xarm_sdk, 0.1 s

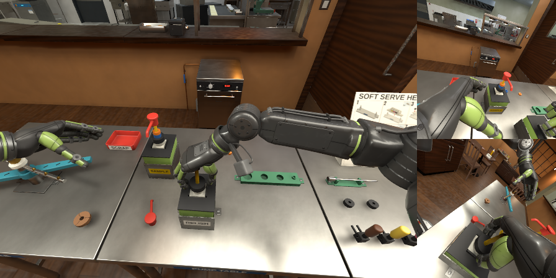R 367 98 1021, 0 1 -100, -24 97 1, 50, tips 14 14 124, 23 79 125, 7 79 125, -10 40 66, -22 39 59. L 363 374 1115, 25 -73 -64, -94 -33 0, 96, tips 15 12 123, 21 -106 124, 4 -106 125, -13 -107 122, -28 -104 102. Base. Head 11 43. Camera 103 18 1437, 72 13 -68, 18 -98 0
right.set_servo_cartesian([366.8, 97.6, 1021.2, 179.1, 0.0, -166.4])
right.set_gripper_position(439)
right.move_thumb(14.4, 14.4, 124.1)
right.move_index(23.3, 79.0, 125.2)
right.move_middle(6.5, 78.9, 125.2)
right.move_ring(-9.8, 39.9, 66.3)
right.move_little(-21.8, 39.5, 59.2)
left.set_servo_cartesian([362.6, 374.0, 1115.5, 180.0, -50.3, -70.9])
left.set_gripper_position(850)
left.move_thumb(15.0, 12.0, 123.1)
left.move_index(21.1, -105.6, 124.2)
left.move_middle(4.0, -106.2, 125.3)
left.move_ring(-12.5, -106.9, 121.5)
left.move_little(-28.1, -104.4, 102.2)
base.move(0.0, 0.0, 0.0)
head.move(10.5, 42.7)

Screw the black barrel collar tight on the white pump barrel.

right.set_servo_cartesian([368.3, 96.7, 1020.1, 179.2, 0.0, -166.4])
right.set_gripper_position(434)
right.move_thumb(14.5, 14.0, 124.2)
right.move_index(23.8, 78.8, 125.2)
right.move_middle(6.5, 79.0, 125.2)
right.move_ring(-9.8, 39.8, 66.3)
right.move_little(-21.6, 39.5, 59.3)
left.set_servo_cartesian([362.9, 374.1, 1115.4, 180.0, -50.3, -70.9])
base.move(0.0, -0.1, 0.0)
